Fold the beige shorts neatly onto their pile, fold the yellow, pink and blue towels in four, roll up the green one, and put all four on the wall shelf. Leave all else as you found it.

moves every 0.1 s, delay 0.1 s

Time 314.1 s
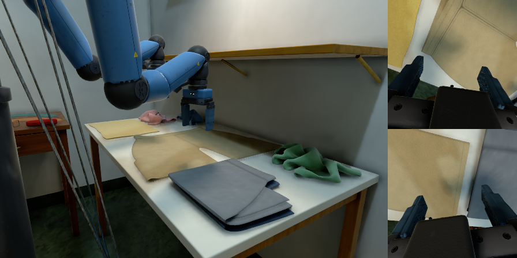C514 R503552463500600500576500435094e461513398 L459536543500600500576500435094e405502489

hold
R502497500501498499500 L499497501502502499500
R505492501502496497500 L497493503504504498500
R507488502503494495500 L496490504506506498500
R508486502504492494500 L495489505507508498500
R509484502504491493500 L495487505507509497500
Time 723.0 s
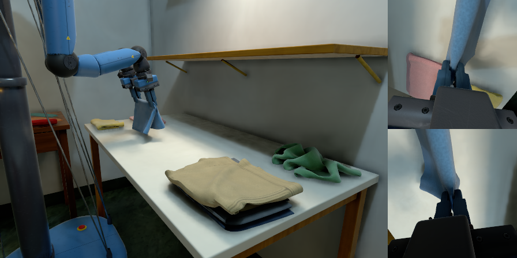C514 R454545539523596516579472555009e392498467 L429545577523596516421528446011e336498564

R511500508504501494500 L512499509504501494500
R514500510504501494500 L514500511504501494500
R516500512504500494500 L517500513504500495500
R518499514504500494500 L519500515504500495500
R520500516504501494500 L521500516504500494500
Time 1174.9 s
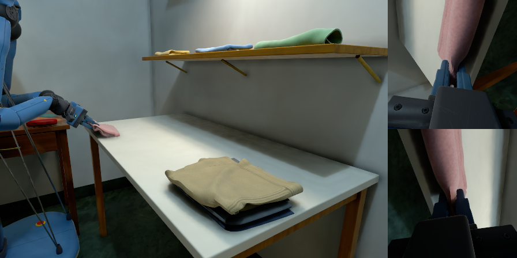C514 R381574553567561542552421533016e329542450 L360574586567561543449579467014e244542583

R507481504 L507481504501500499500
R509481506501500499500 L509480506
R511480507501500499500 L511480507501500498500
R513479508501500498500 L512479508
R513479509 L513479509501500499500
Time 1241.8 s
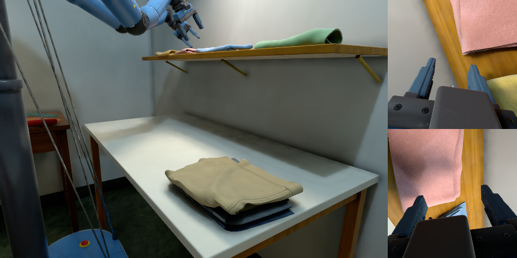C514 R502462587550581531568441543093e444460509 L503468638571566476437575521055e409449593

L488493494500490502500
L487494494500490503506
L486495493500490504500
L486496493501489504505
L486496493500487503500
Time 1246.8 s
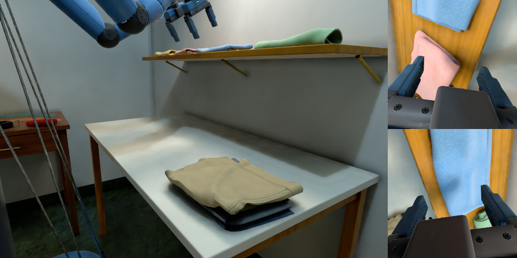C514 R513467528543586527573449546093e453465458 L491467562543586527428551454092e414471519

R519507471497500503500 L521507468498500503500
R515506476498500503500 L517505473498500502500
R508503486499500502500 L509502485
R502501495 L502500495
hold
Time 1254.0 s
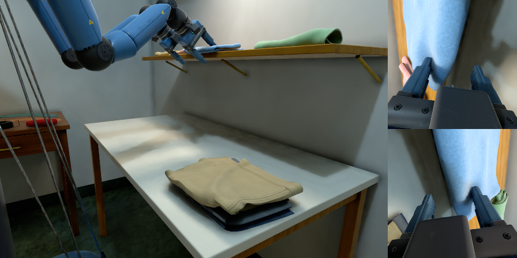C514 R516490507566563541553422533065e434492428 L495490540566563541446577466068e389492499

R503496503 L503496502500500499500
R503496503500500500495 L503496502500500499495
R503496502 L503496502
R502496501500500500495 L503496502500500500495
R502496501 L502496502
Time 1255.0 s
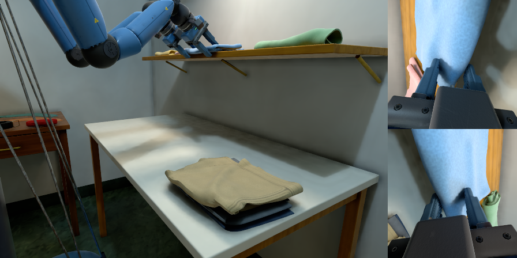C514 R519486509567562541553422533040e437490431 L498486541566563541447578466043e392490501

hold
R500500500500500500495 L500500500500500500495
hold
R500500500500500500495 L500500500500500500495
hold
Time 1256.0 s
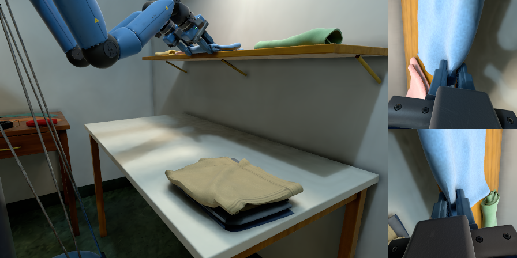C514 R519485509567562542552421533017e437490431 L498486541566562541447578467020e393490501

hold
R500502500500500501496 L500502500500500500495
hold
R500501500499500501496 L500502500500500501496
hold
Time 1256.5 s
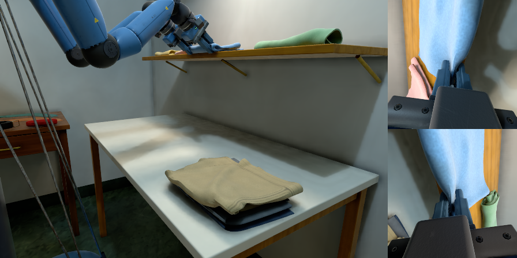C514 R519485509567562542552421532013e437490431 L498485541567562542448579467012e392490501

R500502500500500500497
R500502500500500500497
L499503500499500501497
R500502500
R500502500499500501497 L500503500
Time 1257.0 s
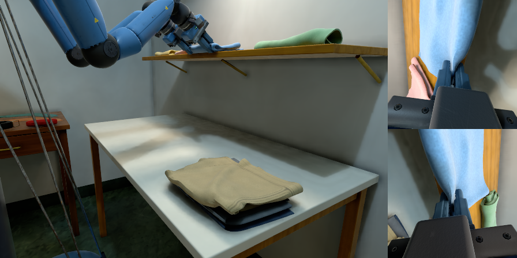C514 R519485509567561542552421533012e437490431 L498485541566562542447578467010e393490501

hold
hold
hold
R500496500500500500500 L500496500500500500500
R500490500501500499500 L500490500501499499500
R500485500501499498497 L501485500501499498500
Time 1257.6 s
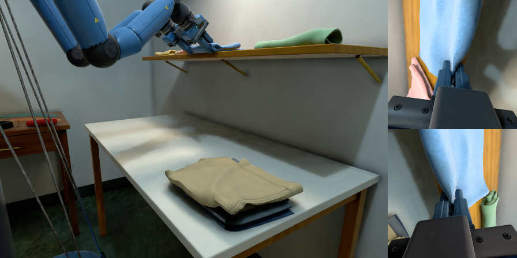C514 R519484509567562542552421533011e437490431 L498485541567562542448579467010e393490501

R500482500501499498500 L501481500501500498497
R501479500502500498497 L500479500502500498500
R501477501502500497500 L501477501502500497500
R502475502502500495500 L503475501502500496500
R503474503503500494500 L504474502503500495500
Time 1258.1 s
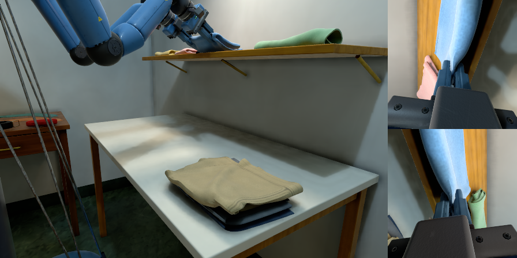C514 R519474509569558544549418531011e439488433 L499475542569558544451581469010e396488501

R505473504504500494500 L505473503504500494500
R507473504504500494500 L507472505504500493500
R508473505504500494500 L508473505504500493500
R509474505505500493500 L508474506505500494500
R509476505505500493500 L509476506505500494500
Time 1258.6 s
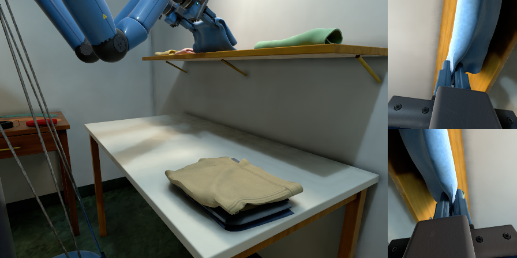C514 R523460512574547547540412526011e442485437 L502460544574548547460588474009e401486502

R509478506504500493500 L509478506504500493500
R510480507504500493500 L510480506504500493500
R510482507504500494500 L510482507504500493500
R509483506504500494500 L510484507504500494500
R509485506504500495500 L509486506504500495500
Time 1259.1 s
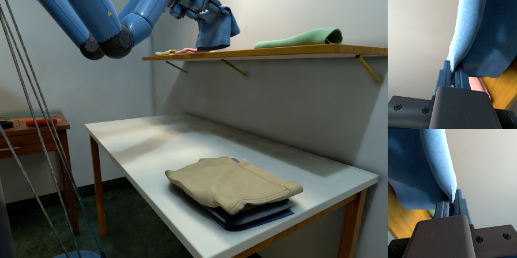C514 R528449515579535550529406519011e445483440 L508449547579535550471594481009e405483504

R509489505503500495500 L508488505503500495500
R507490504503500496500 L507490505502500496500
R504494502 L504494503502500497500
hold
R499499500500500499500 L499499499
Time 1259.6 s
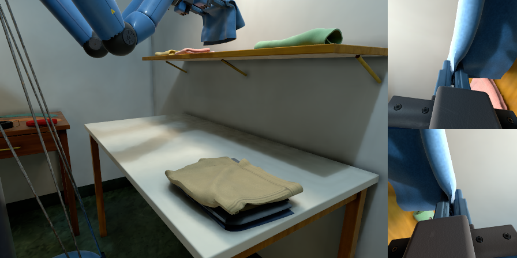C514 R532443518581526552523404514011e447481442 L512443550581527552477596486009e407481505

hold
hold
hold
hold
L500499500
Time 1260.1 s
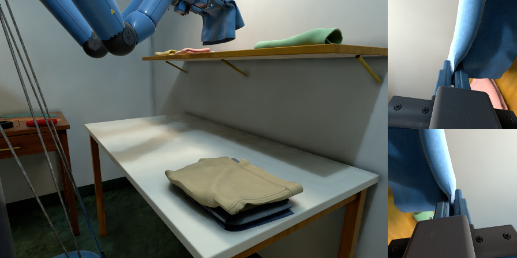C514 R532443518581526552522403514011e447481442 L512443550582526552478597486009e407481505

hold
hold
hold
hold
hold
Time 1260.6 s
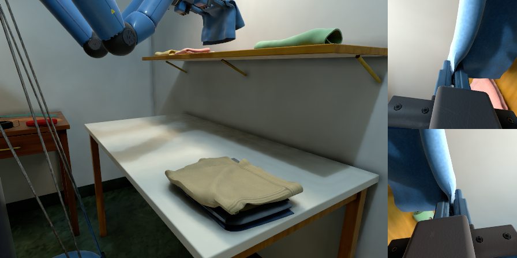C514 R532443518581526552522403514011e447481442 L512443550582526552478597486009e407481505

hold
hold
hold
hold
hold
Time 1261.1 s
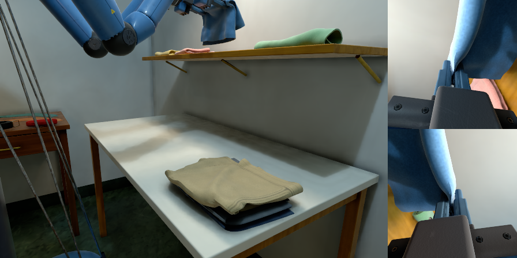C514 R532443518581526552522403514011e447481442 L512443550582526552478597486009e407481505

hold
hold
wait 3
R507499504501500499500 L507499505
R515499509501500498500 L514499510501500498500
R518499512501500498500 L517500512
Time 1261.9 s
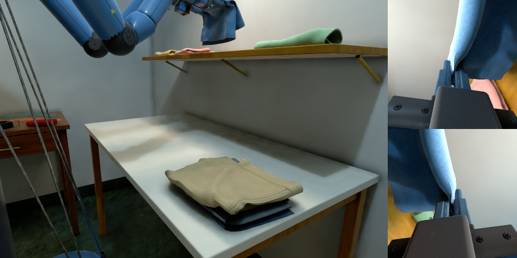C514 R532443518581526552522403514011e447481442 L512443550582526552478597486009e408481505

R518500512502500498500 L518500512502500498500
R518500511502500497500 L517499511502500497500
R517499510 L516499510501500497500
R515498509501500498500 L515498510501500497500
R515498509502500497500 L515499510502500498500
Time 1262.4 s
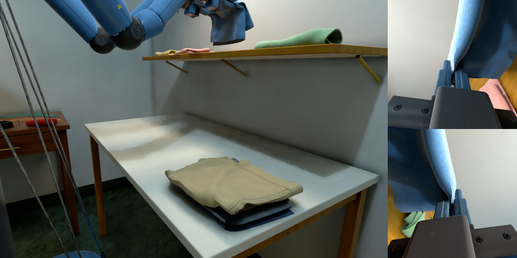C514 R544443525582522552518402512010e452476445 L523443557582522552482598488009e412477508

R516499510 L515499510502500498500
R516500511501500498500 L516500510501500498500
R516499510502500498500 L516499511501500497500
R516500510502500498500 L516500511502500497500
R516500510501500497497 L516500510
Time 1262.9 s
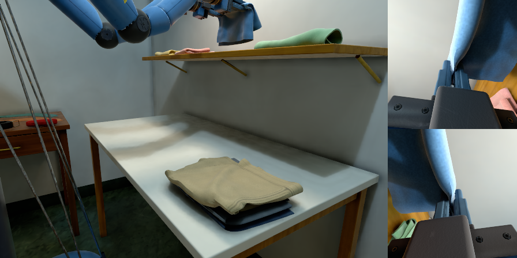C514 R553443530583517553515402509010e456472448 L532443563583518553485598490009e417472511

R516501510 L516501510501500498500
R517503511501500498500 L517502512501500498500
R518504512502500498500 L518505512501500498500
R518506512 L518506512501500498500
R517506511501500498500 L517507511
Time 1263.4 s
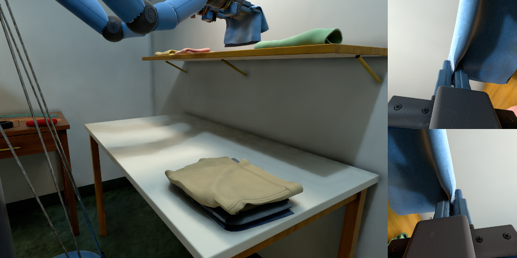C514 R562444537584513553511401507010e462465452 L542444569584514553489599492009e422465514

R514507509 L514507509501500498500
R510508506501500499500 L509507506
R504507502501500499500 L504507503501500499500
R500506500 L500507500501500499500
R496508498 L496508498
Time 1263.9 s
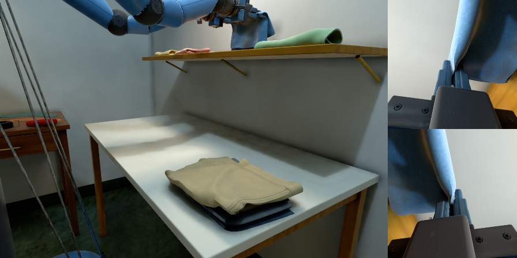C514 R570449541584511553509401506010e465459454 L549449574584511553491599494009e426459516

R494509496 L494509496
R494509495501500499500 L493509496
R494509495 L493508496
R493508496 L493508495
R493506496 L493506495
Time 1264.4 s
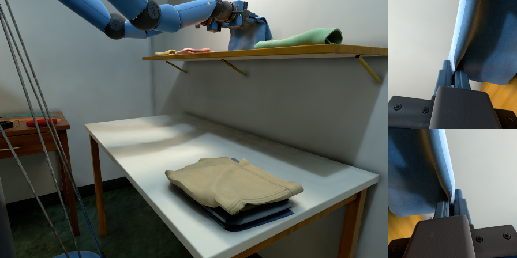C514 R567454539584510553509401505010e463463452 L546454572584511553491599494009e423464515

R493505495 L493505496
R492505495 L493505496
R492504495 L492505495
R492504495 L492505495
R492505495 L492504495
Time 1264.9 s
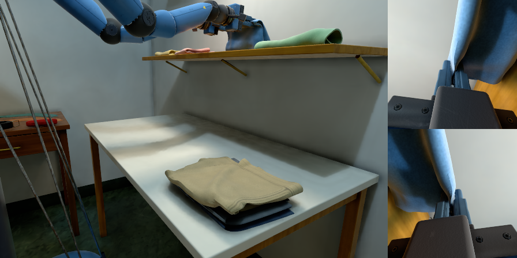C514 R563457537584510553509401505010e460468449 L542458570584511553491599494009e419468513

R492504495 L492504494
R492504495 L492504494
R493504495500500500500 L492504495
R492505495 L492504495500500500500
R492504495500500500500 L493504495
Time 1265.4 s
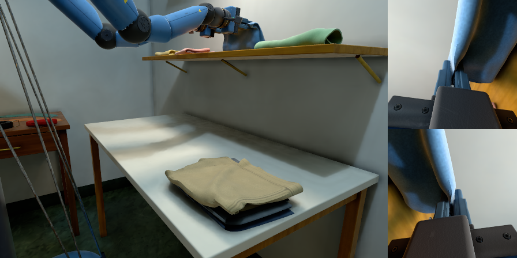C514 R559460535584511553509401506010e456473447 L538460567584511553491599494009e415473511

R492505494499500500500 L492505495500500501500
R492505494499500501500 L492504495
R492504495 L492505495499500501500
R492504495 L492504495
R492504495500500500500 L491504495
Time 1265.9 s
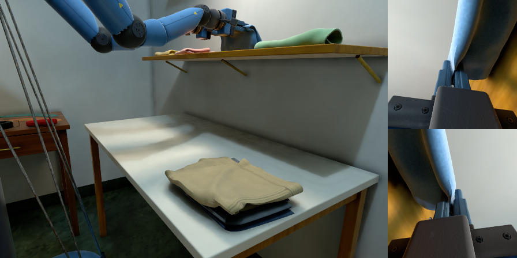C514 R555463532584513553511401507010e453477444 L534463564584513553489599493009e411477510

R492504495500500501500 L492504495
R495502496 L495502497500500500500
hold
hold
L500500500
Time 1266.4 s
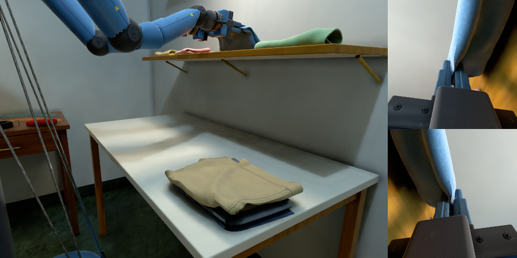C514 R552465530584514553512401507010e451479442 L531465562584513553489599493009e409479508

hold
hold
R496501498499500501500 L496500497499500501500
R492503495498500502500 L493502494498500503500
R490503494498500503500 L491503493498500503500
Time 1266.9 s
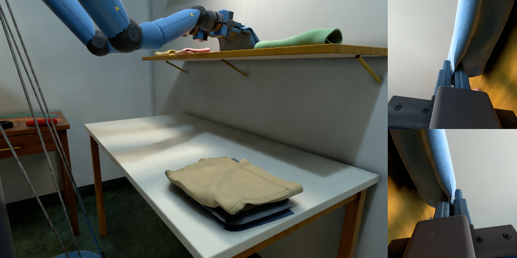C514 R552465530584514553512401507010e450479442 L531465562584514553488599492009e408480508

R490503494498500503500 L491503493498500503500
R491504495498500503500 L491504494498500503500
R491506495498500503500 L492505494498500504500
R492505495497500503500 L492505495498500504500
R492505495497500504500 L492505495497500503500
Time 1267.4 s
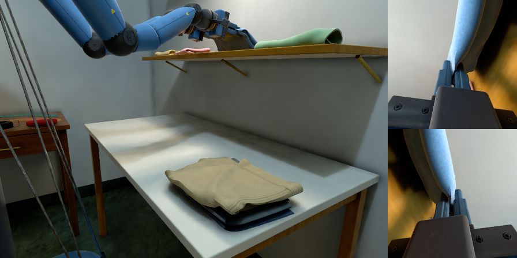C514 R546468527583521552518402512010e448482440 L526467559582522552481598488009e405482507

R492505495498500504500 L493506495497500504500
R492506495497500505500 L493506495497500505500
R493507495496500506500 L493506495497500505500
R493507496496500506500 L493507495496500506500
R494507496496500505500 L493507496496500506500
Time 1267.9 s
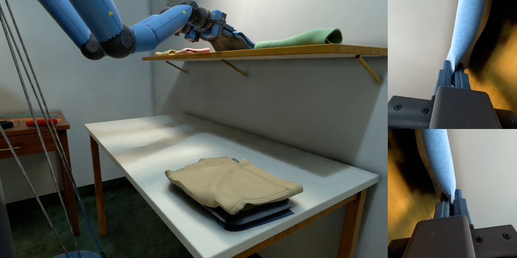C514 R542471524580531551526405517010e446483439 L522471556580531551474595483009e404483506

R494507496497500505500 L493507496496500506500
R494508495497500506500 L493508496496500506500
R494508495496500506500 L494508496496500506500
R494508496496500506500 L494508496496500506500
R494508497496500507500 L495508496496500506500
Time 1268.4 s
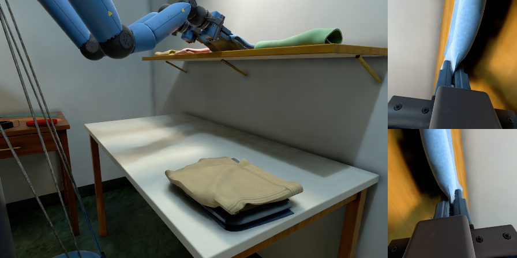C514 R539475522577542549535409523010e446483438 L518475554576543548464590477009e404483505

R495508497495500507500 L495508497496499507500
R496508497495500507500 L495508497496499507500
R496509497495501508500 L495509497495500507500
R495509496495501508500 L495510497495500508500
R495509497495500507500 L495509498495500508500
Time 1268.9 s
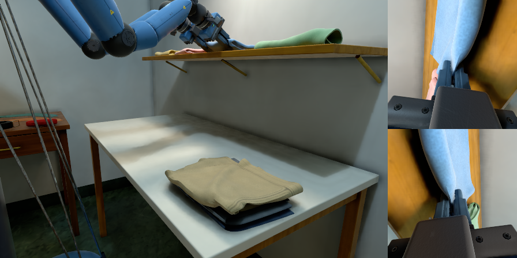C514 R536480520570556544547417530010e447482440 L516480552570555545454583470009e405482506

R496508497495500507500 L496508497495500507500
R497505498497500505500 L497505498497500505500
hold
hold
hold
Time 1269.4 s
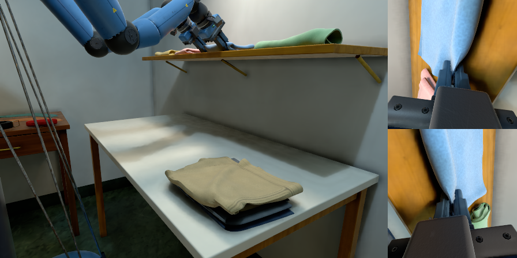C514 R535483519565564541554423535010e449481441 L514483551564565541445576465009e407481507

R499501500498500504500 L499500499498500503500
R499501499496500506503 L499500499496500505503
R499501499495500507500 L499500500495500506500
R498501499495500508508 L499500499495501507510
R498500499495500508500 L498500499496501507500
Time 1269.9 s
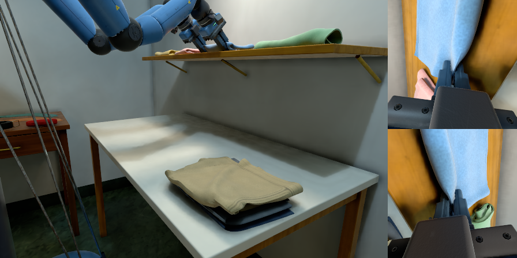C514 R534484519560571537560430538011e451478443 L513484551559571537440570461012e410478508

R498499499496500508506 L498499499496500507506
R498498499496500507500 L498499498495500507500
R498499498496500507508 L498499498496500506507
R498498498497500505500 L497498499497500505500
R497500498498500503507 L496499498498500503508
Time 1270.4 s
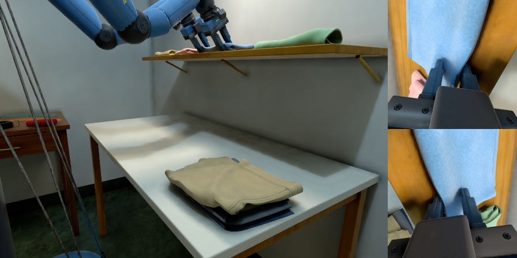C514 R533483518549581531569442543032e456473447 L513483550550581531432559457031e415473510

R496499497498500502500 L496498498499500502500
R494500496498500502508 L495499497498500502507
R494499496499500502500 L495498496498500502500
R493500496499500503509 L494499496499500503508
R493498496 L493498495
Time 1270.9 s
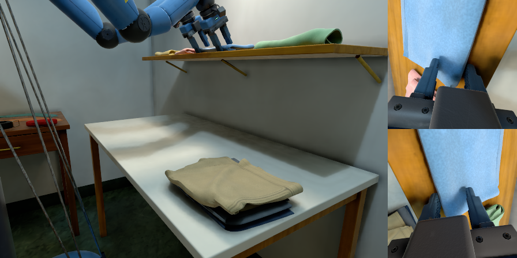C514 R532482517547583530571445544051e456472448 L511482549547583529430555455051e416472511

R492499495499500501508 L492498495499500500508
R491497494 L491496494500500499500
R488497492500500499508 L489496493501500499508
R488494492501500498500 L489494493501500498500
R489494493502500498507 L490493493501500498507
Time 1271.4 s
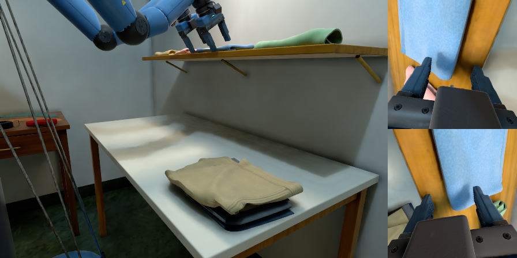C514 R527481514546584529571445545069e455473447 L506481546547583529429555456068e414474510

R493492496502500498500 L493493495
R496492497501500498500 L496493498501500499500
R500491498501500498500 L498491501502500498500
R503490497501500498500 L498490504502500497500
R506488494501500498500 L497488508
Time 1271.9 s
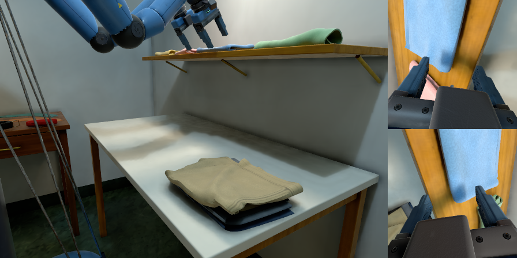C514 R524477512549581531568442544075e452476445 L503476545550581531432559457075e412476508

R507486492502500498503 L495487510501500498503
R509485490502500498500 L494484512502500497500
R511484488501500497505 L494484515502499498504
R514483488501500497500 L496483517501500498500
R514484490501500498500 L496483517501500498500
